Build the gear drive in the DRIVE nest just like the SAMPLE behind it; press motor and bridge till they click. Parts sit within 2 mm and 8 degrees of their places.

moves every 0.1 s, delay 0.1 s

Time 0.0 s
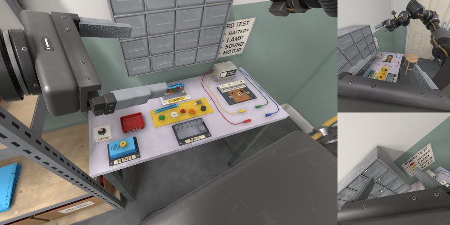C552 R562538388474532591590541511110e637527305 L490534304579530554547527416110e375526273

hold
R500497500 L500497500
R500490500e500490500 L500490500e500490500
R500481500e500481500 L500481500e500481500
R500475499e500475500 L500475499e500475500
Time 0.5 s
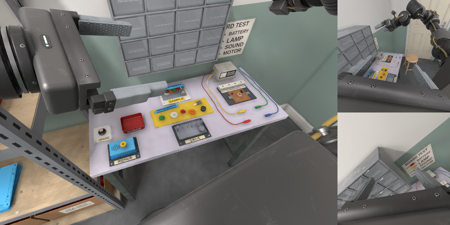C552 R562538388474532591590541511110e637527304 L490534304579530554547527416110e375527272

R500475499e500474499 L500475499e500475500
R500477499e500477501 L500477499e500477500
R500484500e500485502 L500484500e500484501
hold
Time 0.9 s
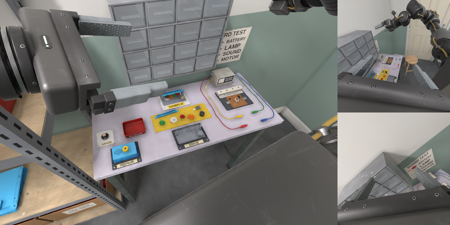C552 R562538388474532591590541511110e637527305 L490534304579530554547527416110e375527273

hold
hold
hold
hold
R500506499499497498460
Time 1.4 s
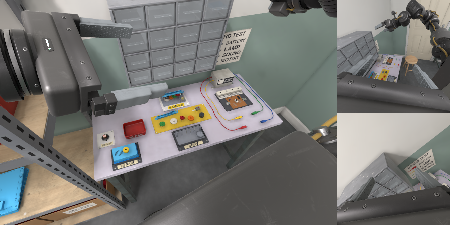C552 R562538388474532591590541511110e637527305 L490534304579530554547527416110e375526273

R500513499498493496460e504533508
R499517499498491494460e504536508
R496521498498488492460e506518494
R494528496496485490467
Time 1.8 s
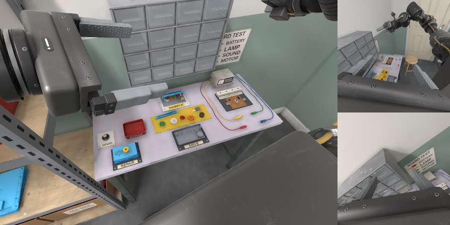C552 R562543387469535588591537518083e638537307 L490534304579530554547527416110e375526273

R494532495496483488500
R493538493495479486500
R490547492494474483500
R486554491493471481500 L500500501
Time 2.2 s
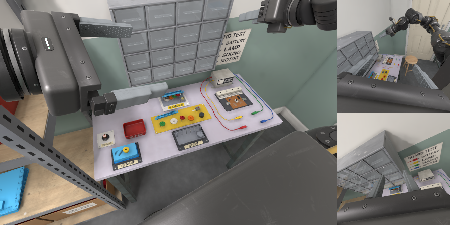C552 R559555386456546577590524537050e641536301 L490534304579530554547527416110e375526273

R480557490493471481500
R476556489493474483500
R472553488494479486500
R470551488496483488500
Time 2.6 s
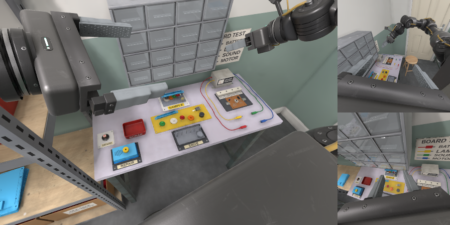C552 R552576382445564553574508567050e638541308 L490534304579530554547527416110e375526272

R467549488497485490500
R465546488496485490500
R462544488496486490500e467537540
R460542488496486490500
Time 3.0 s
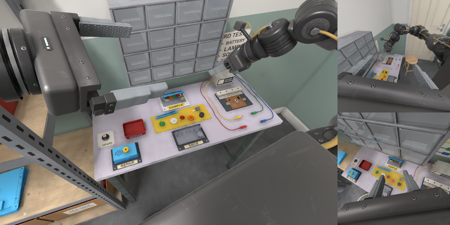C552 R539596377445575537557502582050e629556323 L490534304579530554547527416110e375526273

R459542487497486491500e459528536
R460541486497486491500e459520533
R460541486497487491500e460510531
R462542488497487490500e458505530
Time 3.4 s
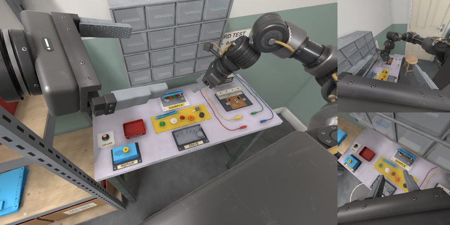C552 R523613372449583522541500591050e614567337 L490534304579530554547527416110e375526272

R466544490497486491500e458510525
R471546492497488492500
R478546494
R484545496499498498500
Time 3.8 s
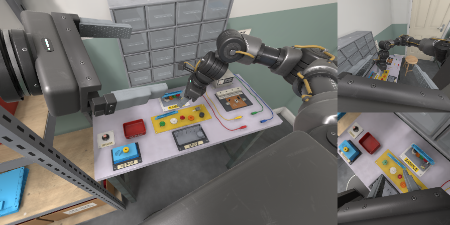C552 R510631368457590510523500597050e598572347 L490534304579530554547527416110e375526273

R489545498
R492540500
R495533500
R498520501
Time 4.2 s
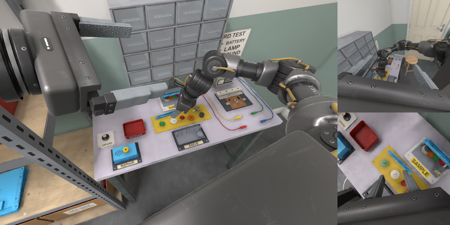C552 R504649367459591508521501598050e591582347 L490534304579530554547527416110e375526273

R499509500
hold
hold
R500500500
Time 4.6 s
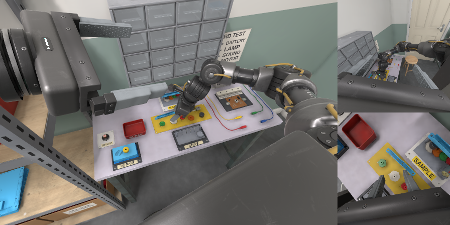C552 R503654368459591509521500598050e591585347 L490534304579530554547527416110e375526273

R500501500501500500476
R499505499
R498509498
R498513499
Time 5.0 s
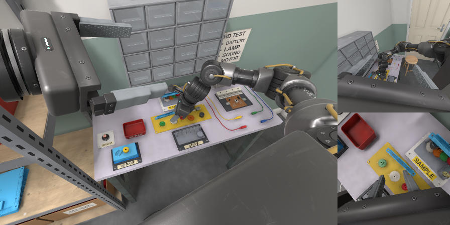C552 R503655367459591509521500598043e591585346 L490534304579530554547527416110e375526273

R499514499
R500514500
R501512500
hold
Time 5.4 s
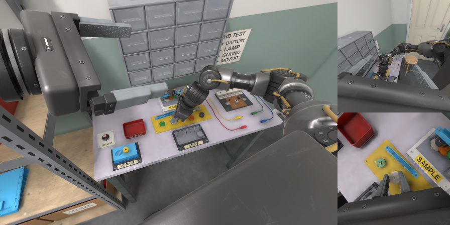C552 R503661367459591509521500598026e590588345 L490534304579530554547527416110e375526272

R500503499
hold
R500500500500499500474
hold
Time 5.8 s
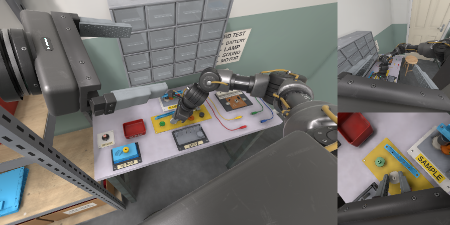C552 R503662367459591509521500598026e590589345 L490534304579530554547527416110e375526273

hold
hold
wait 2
R500490500
R500481499
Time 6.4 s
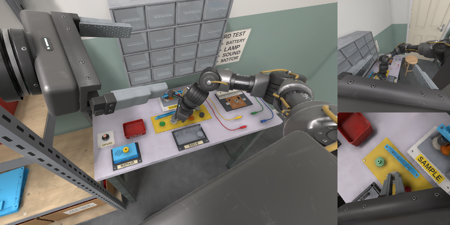C552 R503662367459591509520500598009e590589345 L490534304579530554547527416110e375526273

R502478495500499500500
R505482488499496500500
R509483478499492500500
R513483470500487500500
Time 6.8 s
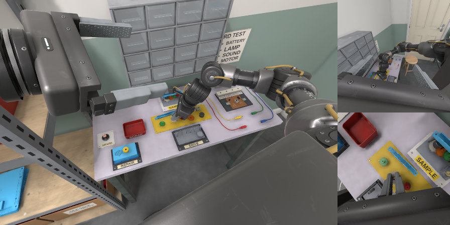C552 R504655365458591508518500598009e592585346 L490534304579530554547527416110e375526273

R516490464500484500500
R516498463500483500500
R513502469499486500500
R509502479499490500500
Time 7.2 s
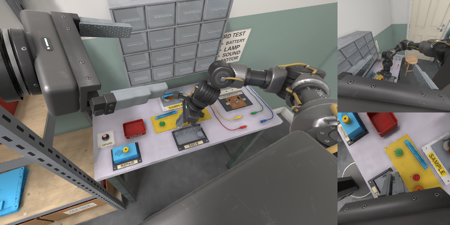C552 R509651352458591500499499600009e599582343 L490534304579530554547527416110e375526273

R504501490
R501501496500498500500
hold
hold
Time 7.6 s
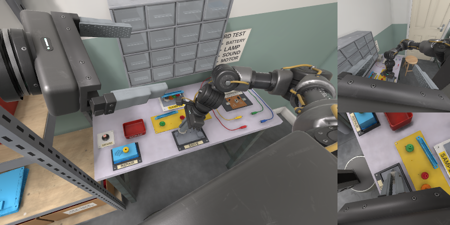C552 R512651347458591496490500599009e601582342 L490534304579530554547527416110e375526273

hold
R500501500
R501502501
R501504501
R500504500
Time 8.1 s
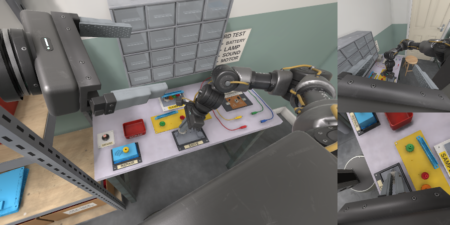C552 R512652347458591496490500599009e601582342 L490534304579530554547527416110e375526273

R500504499
R500503500
R500504500
R500505500
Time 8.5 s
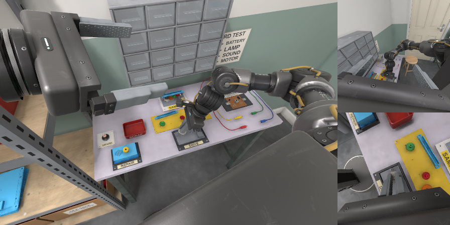C552 R512654347458591496490500599009e601583342 L490534304579530554547527416110e375526273

R500506500
R500506500
R500506500
R500506500
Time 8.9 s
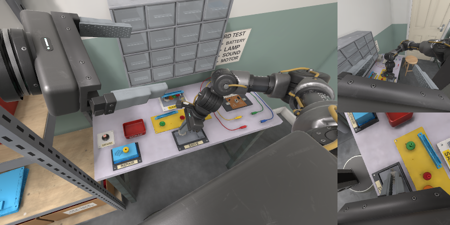C552 R512656347458591496490500599009e601584341 L490534304579530554547527416110e375526273

R500506500
R500506500
R500506500
R500506500
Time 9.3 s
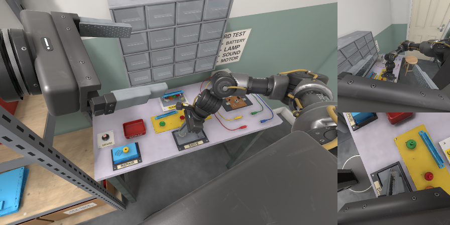C552 R512658347458591496490500599009e601585341 L490534304579530554547527416110e375526273

R500506499
R500506499
R500505500
hold
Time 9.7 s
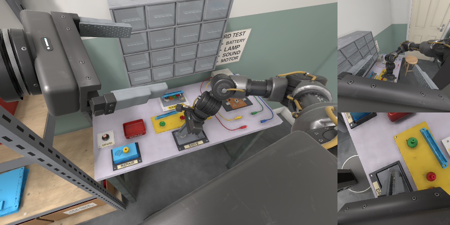C552 R512661347458591496490500599009e601587340 L490534304579530554547527416110e375526273

hold
hold
R500500500500500500513
hold
hold
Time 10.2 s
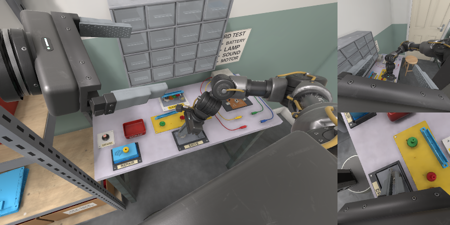C552 R512661347458591496490500599010e601587340 L490534304579530554547527416110e375526273

hold
R499495500
R499487500
R500480500
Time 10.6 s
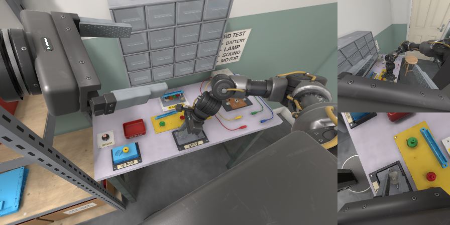C552 R512660347458591496490500599022e601587340 L490534304579530554547527416110e375526273

R500478499
R502481504500501500500
R506488512500504500500
R512495524500509500504
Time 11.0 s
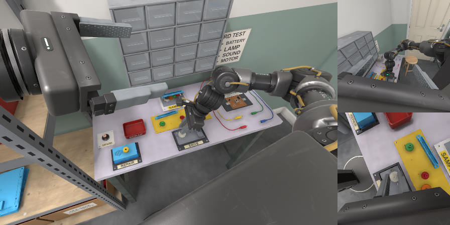C552 R512652348458591496491500600022e601583342 L490534304579530554547527416110e375526273

R518499535499513500500
R522502542500515500500e511490496
R522506542500515500500e510492496
R519508536500513500500
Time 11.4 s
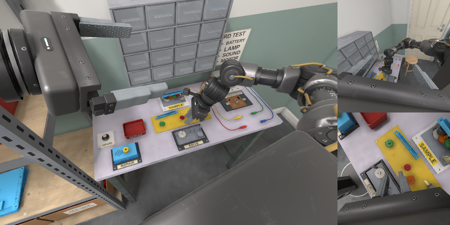C552 R519652362458591503508500600026e605580340 L490534304579530554547527416110e375526273

R515508527500510500500
R508505516501506500500
hold
hold
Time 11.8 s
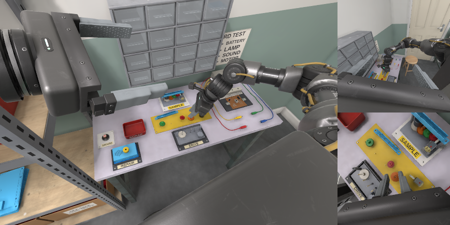C552 R524655371458590508520500598026e607579339 L490534304579530554547527416110e375526272

hold
R500500500
R500501500
R500507500
R500512499
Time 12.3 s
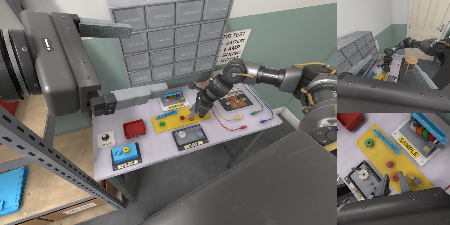C552 R524655371458590509520500598026e607579339 L490534304579530554547527416110e375526273

R500515499
R500513499
R500508500500501500500
hold
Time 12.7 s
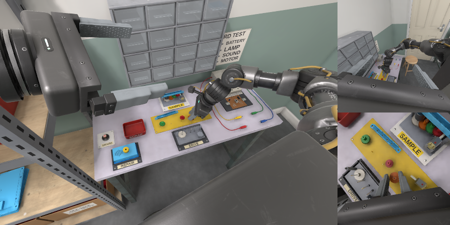C552 R524661371458591509520500598026e606581339 L490534304579530554547527416110e375526273

hold
hold
R500500500500500500474
hold
hold
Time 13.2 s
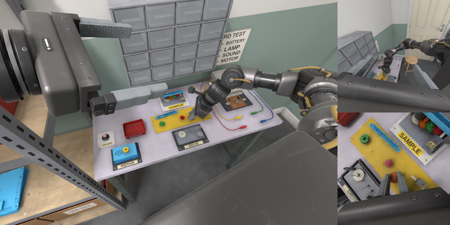C552 R525661371458591509521500598013e606582338 L490534304579530554547527416110e375526273

hold
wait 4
R500490499
R500481499
R498477495500498500500
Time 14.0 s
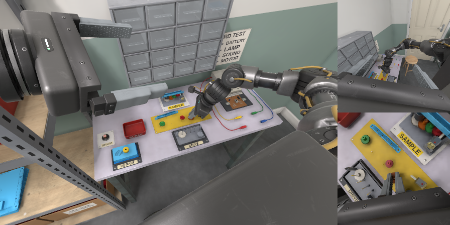C552 R524659371458590509521500598009e607581338 L490534304579530554547527416110e375526272

R496480489500496500500
R493483477500491500500
R490485467500487500500
R487491459499483500500
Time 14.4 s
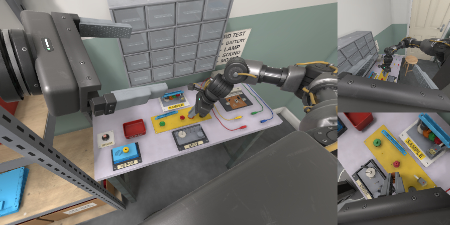C552 R523651365458590506513499599009e608578339 L490534304579530554547527416110e375526273

R487499458499483500500
R489502466499486500500
R493503477500490500500
R496501488
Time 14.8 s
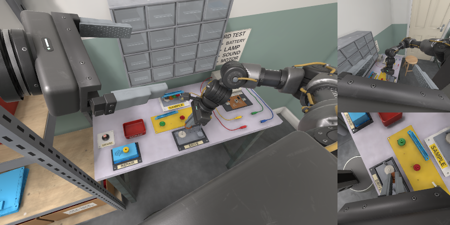C552 R518650350458591496491500600009e606579340 L490534304579530554547527416110e375526273

R499500495500498500500
hold
R500500500
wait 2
R500502500
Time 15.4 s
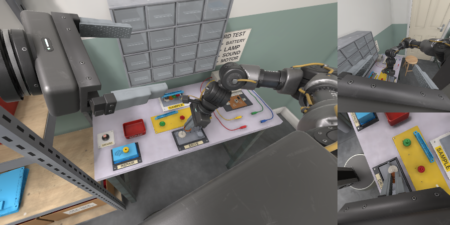C552 R518650348458591496489500599009e606579340 L490534304579530554547527416110e375526273

R500503500
R500504500
R500503500
R500504500
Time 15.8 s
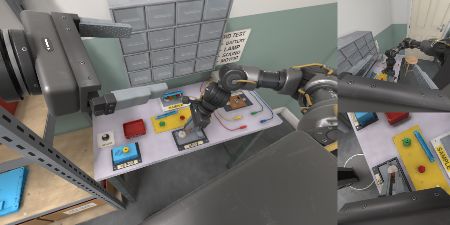C552 R518652349458591496489500599009e606580340 L490534304579530554547527416110e375526273

R500504500
R500505500
R500506500
R500506500
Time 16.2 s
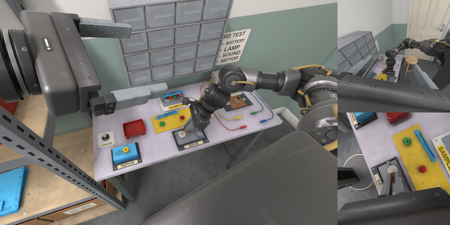C552 R517653349458591496489500599009e606581339 L490534304579530554547527416110e375526273

R500506500
R500506500
R500506500
R500506500
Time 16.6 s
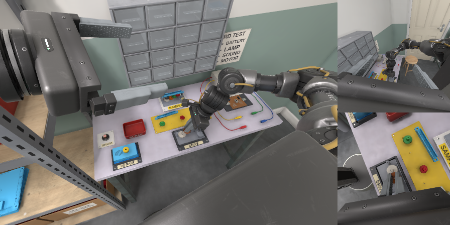C552 R517656349458590496489500599009e606582339 L490534304579530554547527416110e375526273

R500506500
R500506500
R500506500
R500506499
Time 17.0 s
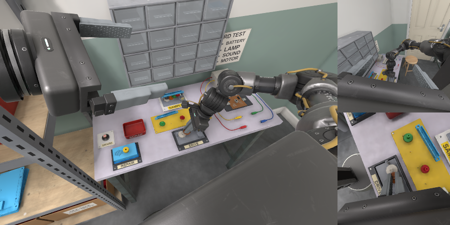C552 R517658349458591496489500599009e605583339 L490534304579530554547527416110e375526273

R500505499
hold
hold
R500500500
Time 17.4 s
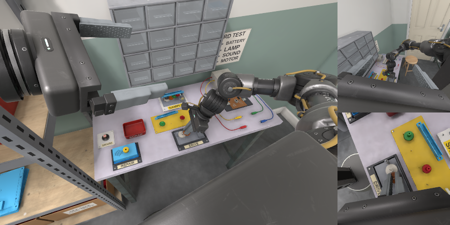C552 R517660348458591496489500599009e605584338 L490534304579530554547527416110e375526273

hold
R500500500500500500513
hold
hold
hold
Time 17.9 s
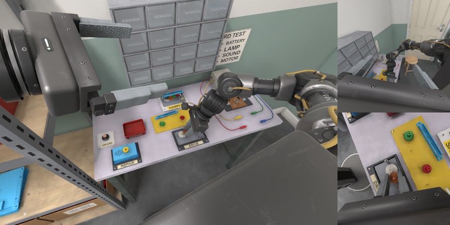C552 R517660348458591496489500599022e605584338 L490534304579530554547527416110e375526273

R500498500
R500492500
R500485500
R500481500
R498482501
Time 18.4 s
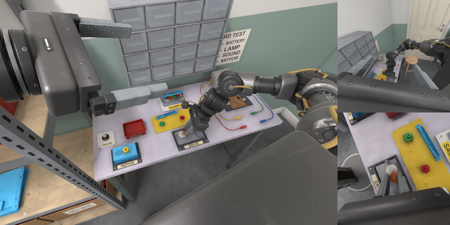C552 R517656348458590496489500599022e606582339 L490534304579530554547527416110e375526273

R490487504
R479492509500501500504
R465497516499502500500
R455499521500503501500
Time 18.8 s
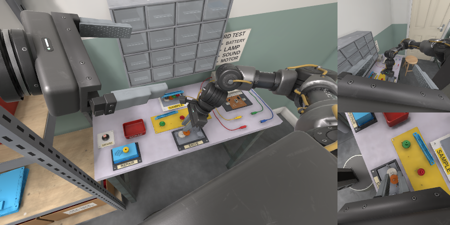C552 R514652350458590496490500599024e602581342 L490534304579530554547527416110e375526273

R450504523500503501500
R452508522e454509516
R462509517500502501500
R475507512
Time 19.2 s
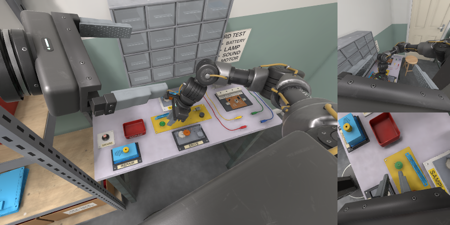C552 R495653359457590497493501600026e585586348 L490534304579530554547527416110e375526273

R487504506
hold
hold
hold
